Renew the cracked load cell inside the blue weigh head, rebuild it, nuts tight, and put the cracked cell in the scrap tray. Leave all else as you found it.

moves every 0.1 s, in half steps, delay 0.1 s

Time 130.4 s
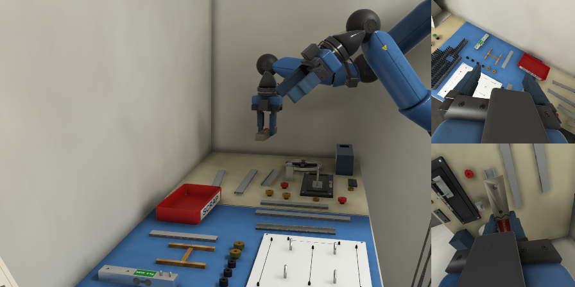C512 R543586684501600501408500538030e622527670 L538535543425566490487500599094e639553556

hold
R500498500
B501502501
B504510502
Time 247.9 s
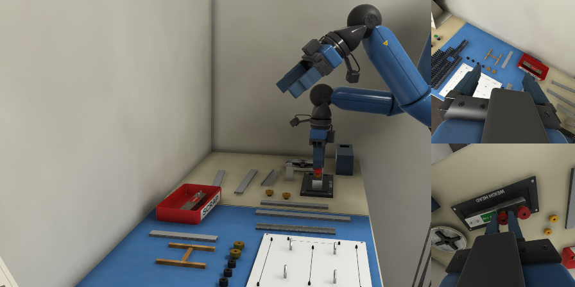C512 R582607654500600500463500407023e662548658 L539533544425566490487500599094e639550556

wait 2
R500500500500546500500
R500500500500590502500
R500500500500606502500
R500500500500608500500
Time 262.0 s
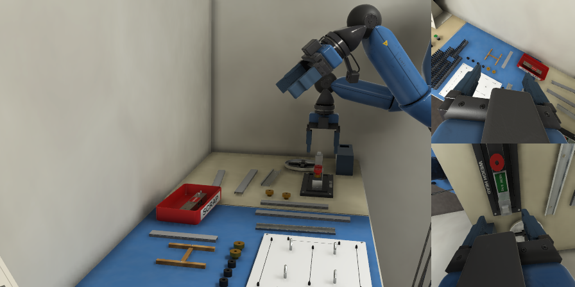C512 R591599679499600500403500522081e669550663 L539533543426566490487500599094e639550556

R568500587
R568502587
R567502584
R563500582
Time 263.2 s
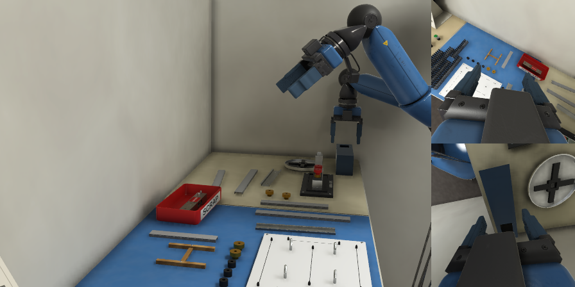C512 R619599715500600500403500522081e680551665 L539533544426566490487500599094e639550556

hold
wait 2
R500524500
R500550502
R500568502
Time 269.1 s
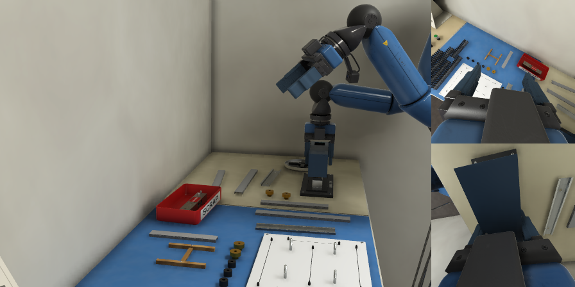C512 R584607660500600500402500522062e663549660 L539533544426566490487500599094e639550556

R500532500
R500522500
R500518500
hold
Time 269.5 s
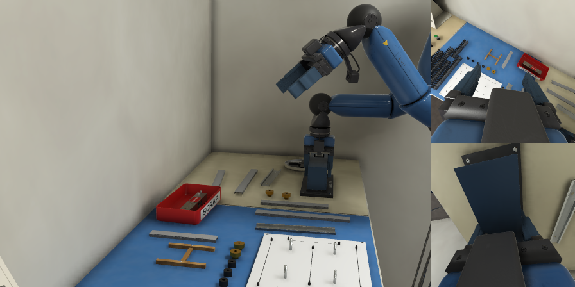C512 R583615660500600500402500522062e663548660 L539533544426566490487500599094e639550556

hold
R500504502502500500500
hold
R500506502
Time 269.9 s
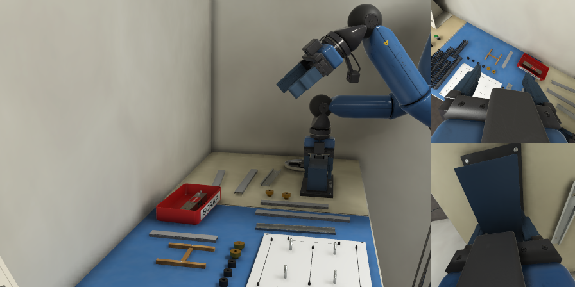C512 R583616659500600500402500522062e663548660 L539532543425566490487500599094e639550556

R500518502
R500528502
R500530502
hold
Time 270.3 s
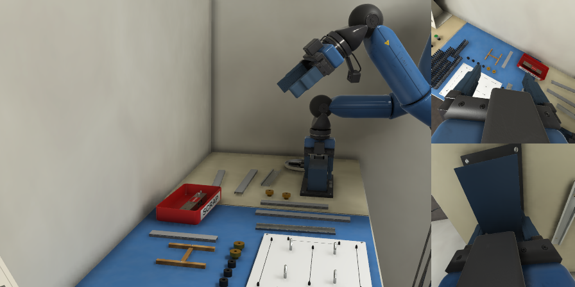C512 R584616659500600500402500522062e662548660 L540532543425566491487500599094e639550556

hold
R500522502
R500512502
R500504502
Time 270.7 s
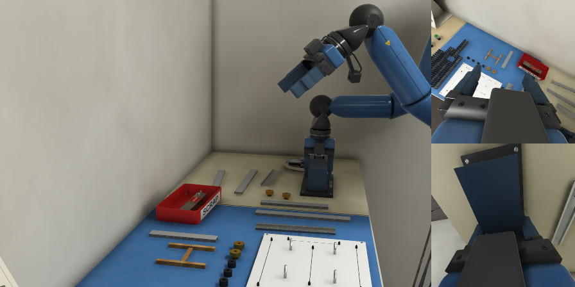C512 R584616659500600500402500522062e662548660 L540532543425566490487500599094e639550556

R500498502
R500496502
hold
hold
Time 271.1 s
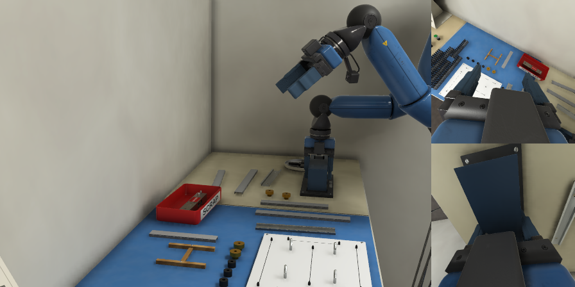C512 R584616659500600500402500522062e663549660 L539533543426566490487500599094e638550556

R500496502502500500514
hold
hold
hold
hold
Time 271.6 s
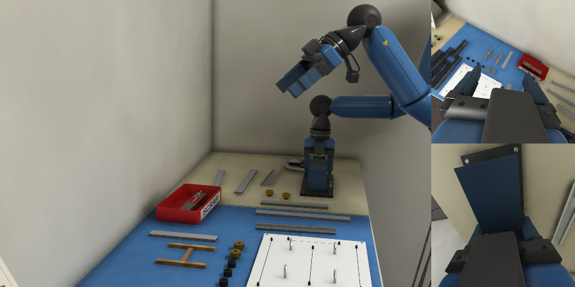C512 R584616659500600500402500522062e663549660 L539533543426566490487500599094e638550556

hold
R500490500
R500468500
R499442504
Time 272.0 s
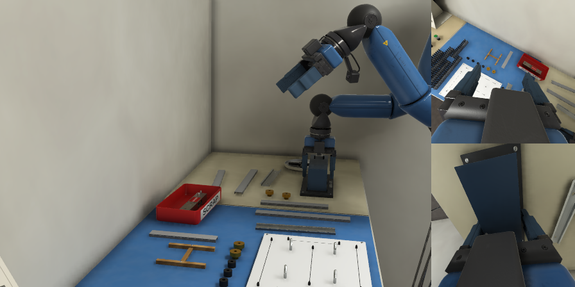C512 R583615660500600500402499522076e663548660 L539532544425566490487500599094e639550556

R500422512
R497424532500500500460
R496440558500500500460
R493464580500500498460
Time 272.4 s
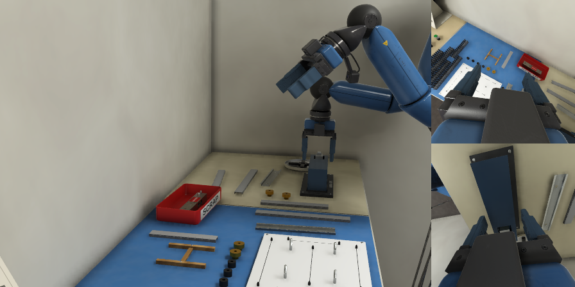C512 R583600663499600501402499522076e663548661 L539533543426566490487500599094e639550556

R491484594
R491496602
R491500604500500500467
R492508600
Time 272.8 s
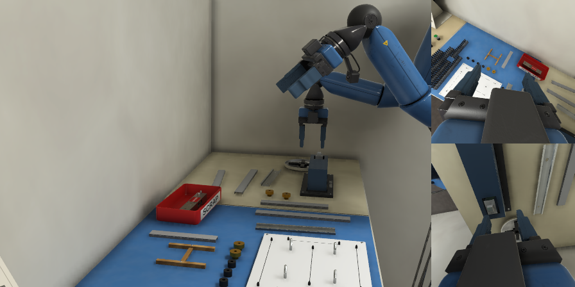C512 R581595683500600500402500522051e659547666 L539533544426566490487500599094e639550556

R492522596
R493542580
R496562558
R497566534
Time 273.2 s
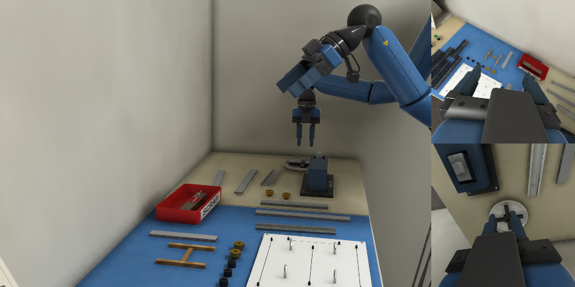C512 R579600703500600500402500522032e653544673 L539532544425566490487500599094e639550556

R498556516
R499536504
R502514498
R500502498
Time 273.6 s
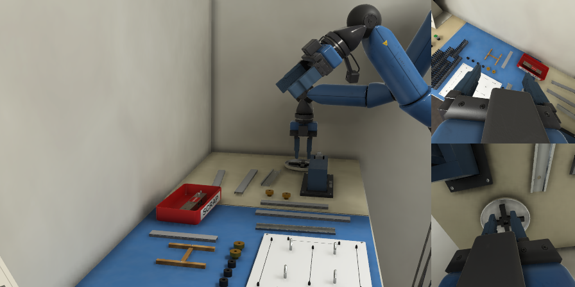C512 R579612708500600500402500522032e651543675 L539533544426566490487500599094e639550556

hold
hold
hold
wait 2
R500518500
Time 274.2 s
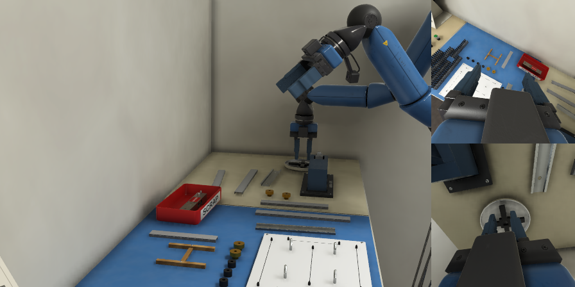C512 R579613708500600500402500522032e651543675 L539533544426566490487500599094e639550556

R500534500
R500536500
R500530500
R500518500
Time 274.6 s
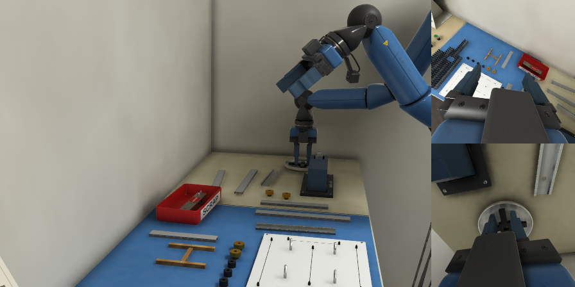C512 R579618708500600500402500522032e650543676 L539533543426566490487500599094e639550556

hold
hold
R502498498500498500468
hold
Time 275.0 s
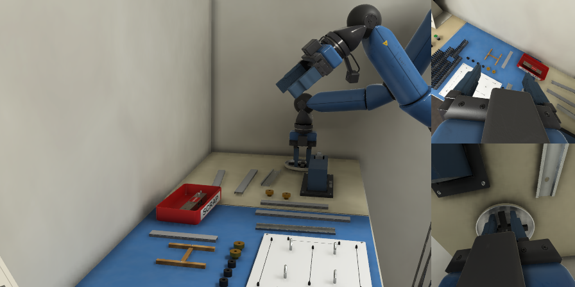C512 R579621708500600500402500522032e650542676 L539533544426566490487500599094e639550556

hold
hold
hold
hold
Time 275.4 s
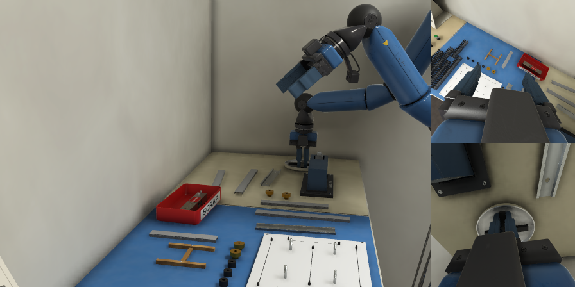C512 R579621708500600500402500521013e650542676 L539533544426566490487500599094e639550556

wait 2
R500478500
R500454500
R500430498
R501414494
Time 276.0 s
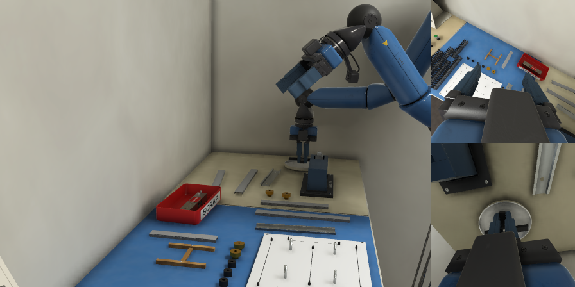C512 R579614708500600500402500521013e651543675 L539533544426566490487500599094e639550556

R503408482
R507412467
R508426443
R511444423
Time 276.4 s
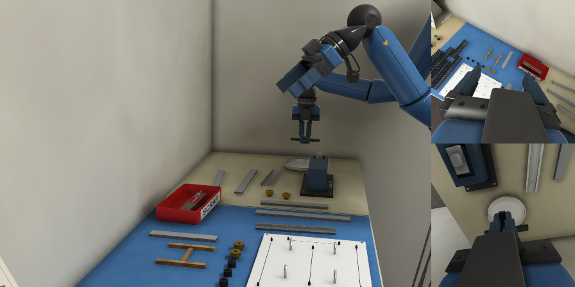C512 R580595703499600501402499521013e654544673 L539533544426566490487500599094e639550556

R513466409498502500500
R512484403
R514496401
R514502403
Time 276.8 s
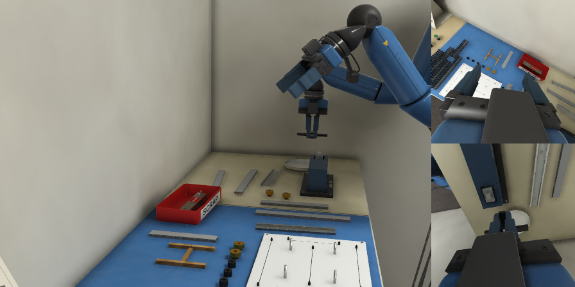C512 R582588685499600500402499522013e658547667 L539533543426566490487500599094e639550556

R512510417500500500500
R509520435
R506530460
R503534482
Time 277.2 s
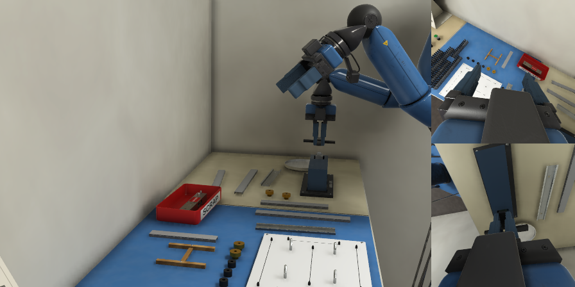C512 R585591666500600501402499522013e663548661 L539533543426566490487500599094e639550556

R501522496
R498508500
R500500500
hold
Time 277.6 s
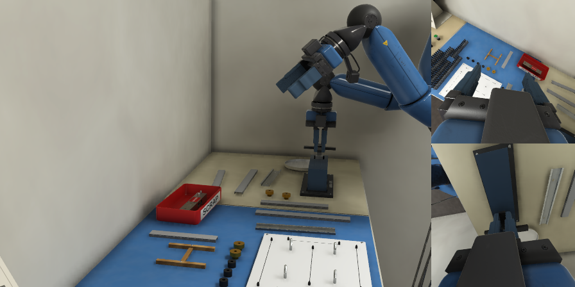C512 R585595665500600500402500522013e664549661 L539533544426566490487500599094e639550556

hold
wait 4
R500506500
R498512500500502498500
R498514500
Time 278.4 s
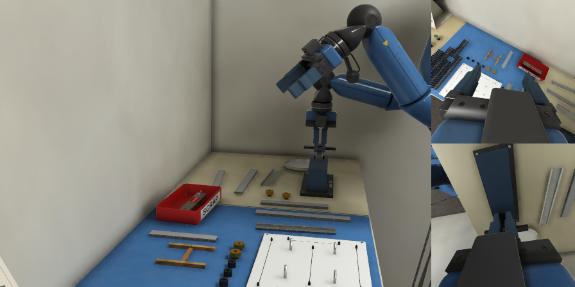C512 R585596665500600500402500522013e664549661 L539533544426566490487500599094e639550556

R500512500
R500512500
R500512500
R500508500
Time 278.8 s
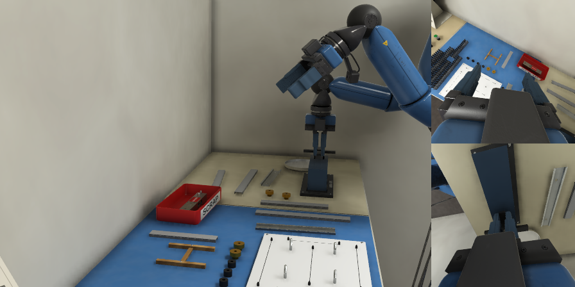C512 R585599665500600500403500523013e664549661 L539533544426566490487500599094e639550556

hold
hold
R502500500500500500515
hold
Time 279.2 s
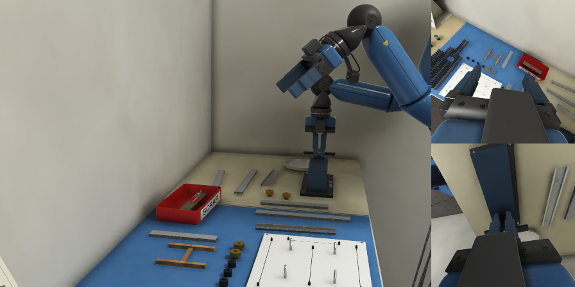C512 R585600665500600500403500523013e664549661 L539533543426566490487500599094e639550556

hold
R500500500
hold
hold
R500488500
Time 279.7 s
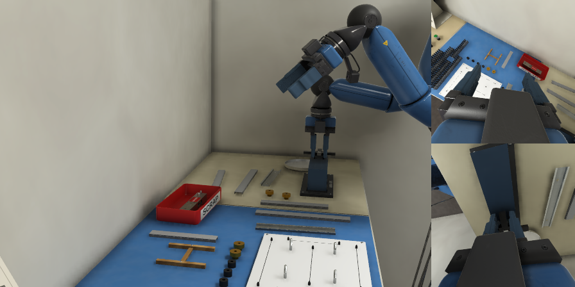C512 R585600665500600500403500523028e664549661 L539533544426566490487500599094e639550556

R500466500
R503452510
R508450527
R515462553
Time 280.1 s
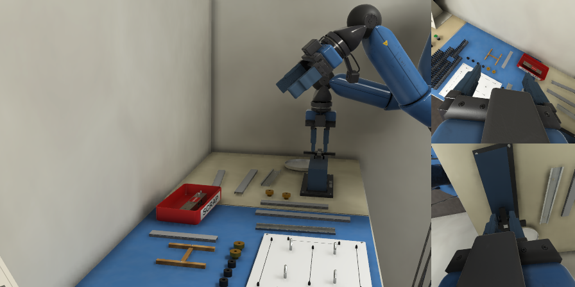C512 R585594666500600500403500523028e664549661 L539533543426566490487500599094e639550556

R519482578
R525496593
R526500599500498500500
R526504599
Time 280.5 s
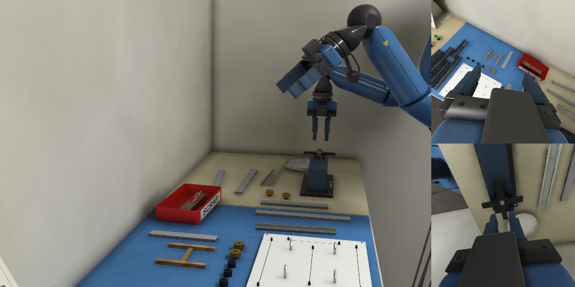C512 R589589681500600500403500523028e665549664 L539533543426566490487500599094e639550556

R526510599
R523526592
R521548582
R517568563
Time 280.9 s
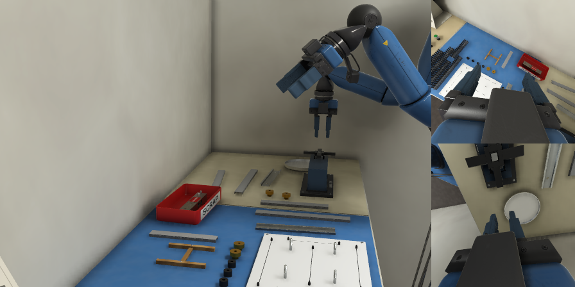C512 R594591700500600500402500522028e665549669 L539533544426566490487500599094e639550556

R512582542
R507578521
R503560507
R500536500
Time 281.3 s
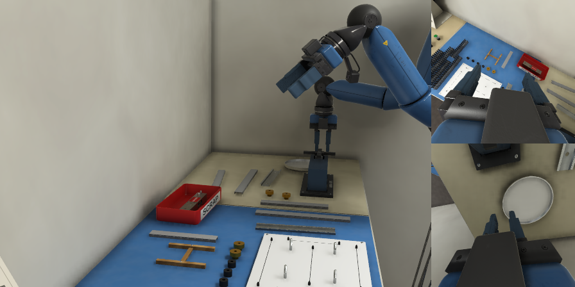C512 R597608713500600500402500522028e666548672 L539533544426566490487500599094e639550556

R500516500
hold
hold
hold
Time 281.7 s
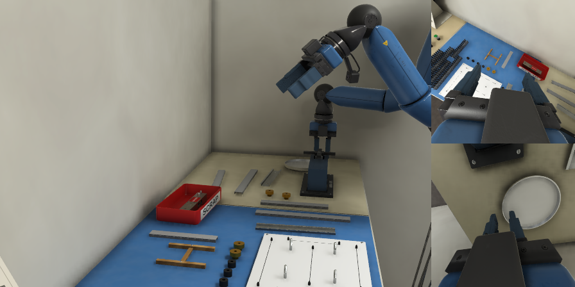C512 R597613713500600500402500522028e666548672 L539533544426566490487500599094e639550556

hold
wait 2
R500516498
R500534498
R500536500
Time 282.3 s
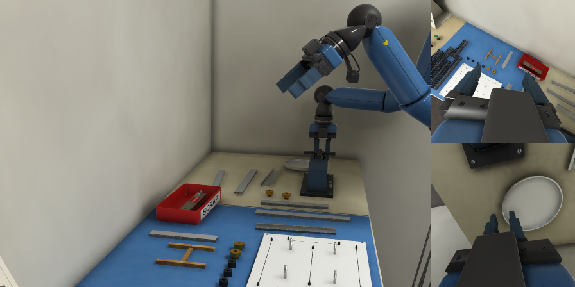C512 R597615713500600500402500522028e666548672 L539533543426566490487500599094e639550556

R498530502
R500516502
R500504500
hold
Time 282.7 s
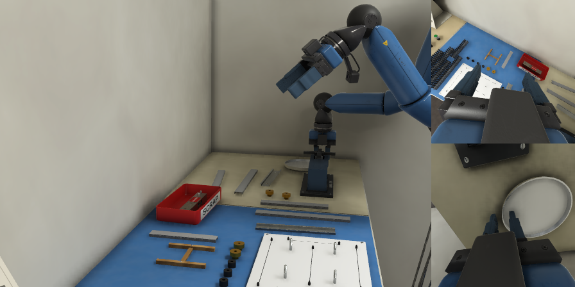C512 R597621713500600500402500522028e665548672 L539533544426566490487500599094e639550556

R500500498500500500472
hold
hold
hold
hold
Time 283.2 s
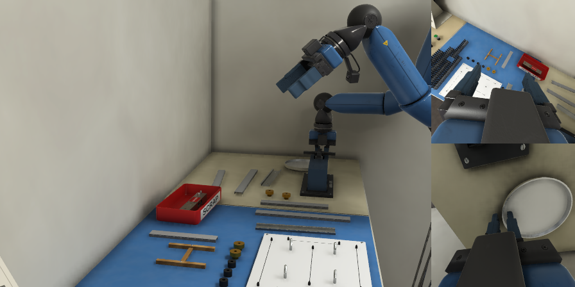C512 R597621713500600500402500522012e665548672 L539533544426566490487500599094e639550556

hold
R500498500
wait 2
R500476500
R500450500
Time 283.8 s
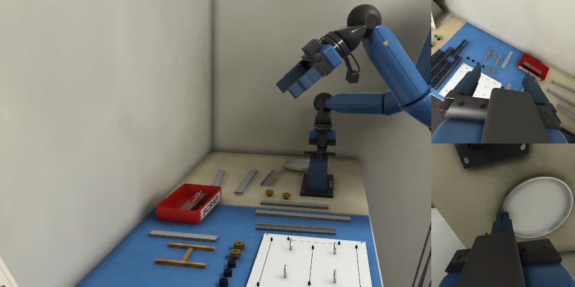C512 R597620713501600500402501522003e665548672 L539533544426566490487500599094e639550556

R500426500
R501410496
R502402484
R504404470
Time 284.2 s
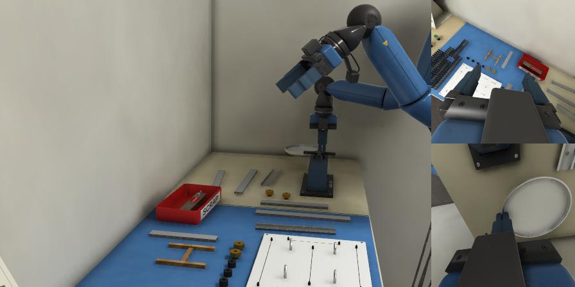C512 R597603712500600500402500522003e666548672 L539533544426566490487500599094e639550556

R508418447500500502500
R509436424
R511462409
R512480401
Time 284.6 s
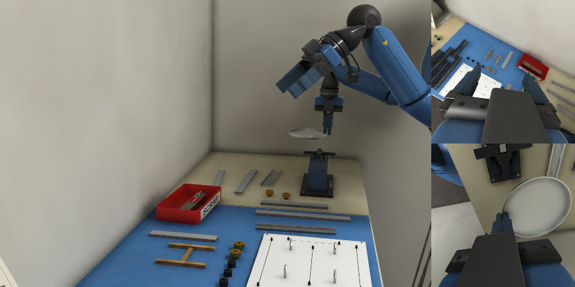C512 R599587699499600501402499522003e669549668 L539533544426566490487500599094e639550556

R513492397500500502500
R512500401
R511510413
R508520430498502502500
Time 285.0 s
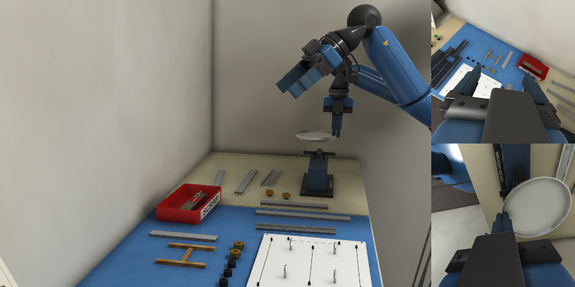C512 R602586677499600501402499522003e676551662 L539533543426566490487500599094e639550556

R504530456
R503536480500500502500
R501522494
R500506498
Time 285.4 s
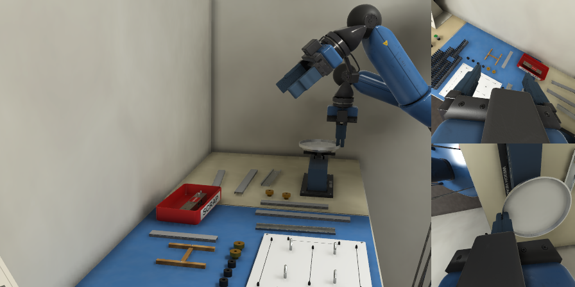C512 R603593669499600500403499522003e681551660 L539533544426566490487500599094e639550556

hold
hold
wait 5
R500506500500502502500
R500514502
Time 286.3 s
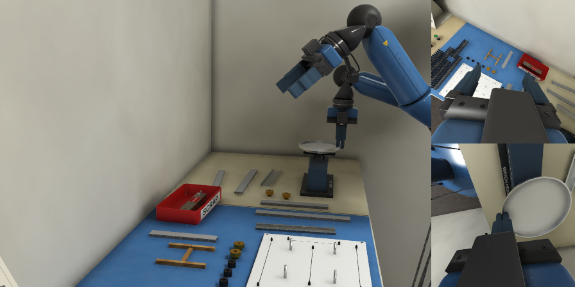C512 R603593669499600500403499522003e681551660 L539533544426566490487500599094e639550556

R502516502502502502500
R502514500
R500508498
R500502500
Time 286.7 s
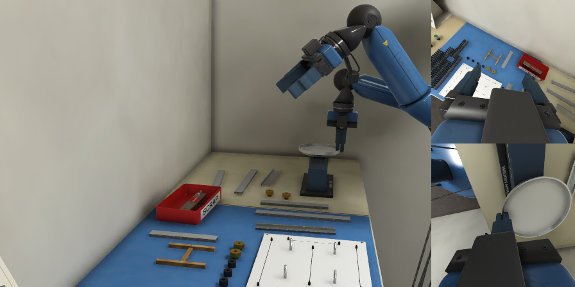C512 R603597670498600501403498524003e682551660 L539533544426566490487500599094e639550556

hold
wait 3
R500498500500500500500
hold
hold
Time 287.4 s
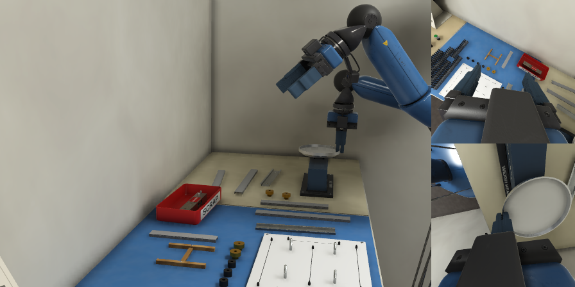C512 R603597670498600501403498524003e683551660 L539533544426566490487500599094e639550556

R500500500500500500517
hold
hold
hold
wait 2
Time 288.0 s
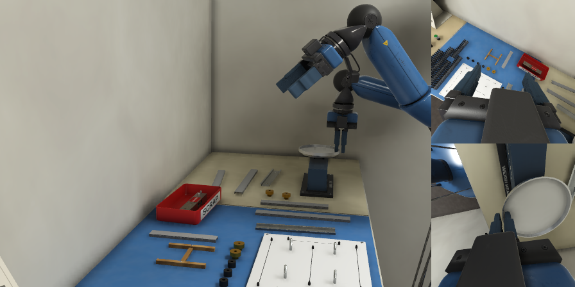C512 R603597670498600501403498524010e682551660 L539533544426566490487500599094e639550556

R500488498
R502468498
R506450499501500506540
R514444498502500514540
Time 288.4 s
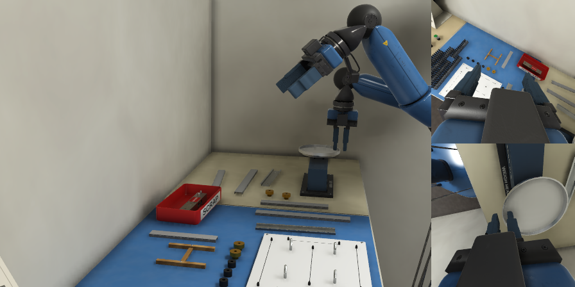C512 R603594669498600501403498524020e682551660 L539533544426566490487500599094e639550556

R527442498503500523540
R533436497504500531540
R537434497503500533534
R535436495503500533500
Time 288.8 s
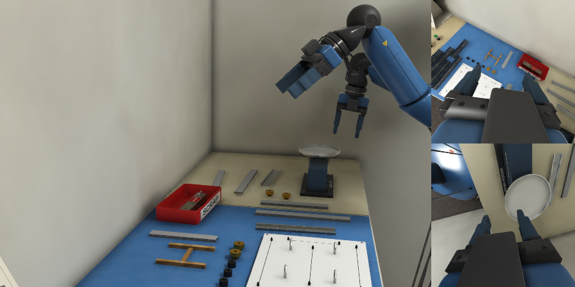C512 R608581669481598503405481524060e693551659 L539533544426566490487500599094e639550556

R529446496504500529500
R521460497503500521500
R512476500500500512500
R504490501
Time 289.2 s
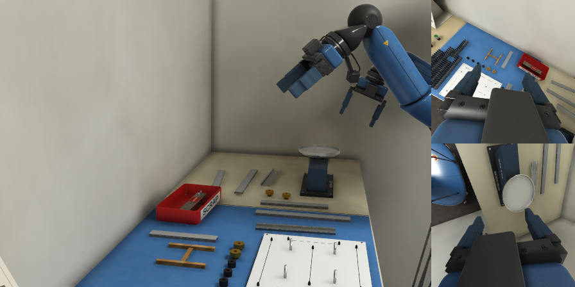C512 R614569668461592505411461523094e709548657 L539532543425566490487500599094e639550556

hold
hold
hold
hold
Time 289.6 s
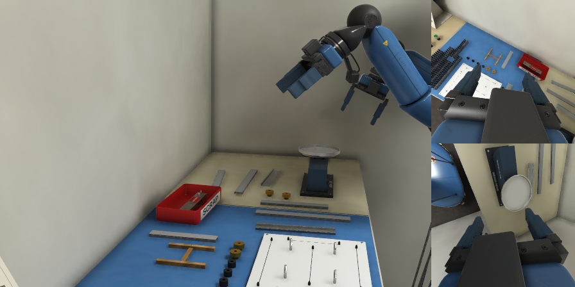C512 R615568668459591505412459523094e711548657 L539533544426566490487500599094e639550556

hold
hold
hold
hold
